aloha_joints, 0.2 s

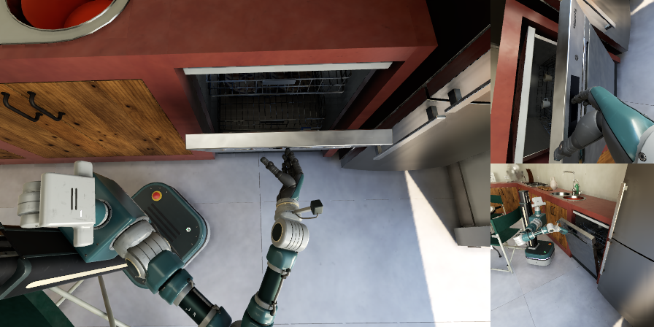R joints -33 90 54 112 124 -44 95, 509 -246 744, 29 96 2, 77 -22 -60, 96, tips 15 -12 123, 20 95 127, 4 106 125, -13 107 122, -28 104 102. Torso joints 180. Camera 291 -348 1449, 19 21 -96, 69 -72 -2
[-0.578, 1.569, 0.936, 1.957, 2.171, -0.762, 1.655, 1.00, 0.015, -0.012, 0.123, 0.020, 0.095, 0.127, 0.004, 0.106, 0.125, -0.013, 0.107, 0.122, -0.028, 0.104, 0.102, 0.180]

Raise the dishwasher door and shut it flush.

[-0.641, 1.761, 0.918, 1.887, 2.288, -0.606, 1.593, 1.00, 0.015, -0.012, 0.123, 0.022, 0.094, 0.127, 0.004, 0.106, 0.125, -0.013, 0.107, 0.122, -0.028, 0.104, 0.102, 0.179]
